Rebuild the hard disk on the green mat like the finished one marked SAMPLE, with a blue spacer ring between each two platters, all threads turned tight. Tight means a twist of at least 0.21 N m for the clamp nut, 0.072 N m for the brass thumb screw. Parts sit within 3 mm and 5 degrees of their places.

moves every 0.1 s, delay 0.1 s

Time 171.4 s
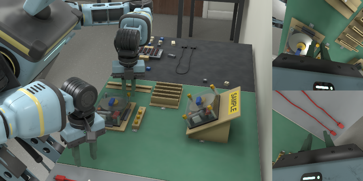C531 R470677450501600500419501441039e409619402 L497680541499600498600501508020e508627618

L502485496500480500500
L505490492500466500500e500489491
L507495490500458500500
L506498489500455500500
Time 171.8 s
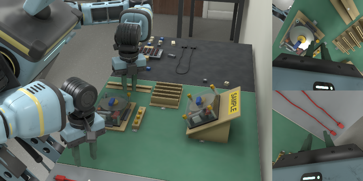C531 R470677450501600500419501441039e409619402 L498675539499600498590502544023e509623616

L506500489500454500500
L506500490500454500500
L506501491500453500500
L506502491500453500500e500496492
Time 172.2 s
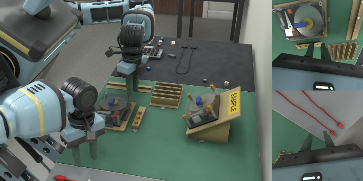C531 R470677450501600500419501441039e409619402 L501675534499600498540502592023e509623611

L506503491500453500500e500496493
L505503491500453499500e500497493
L505504491500453499500e500499492
L506504491499453500500e500500493
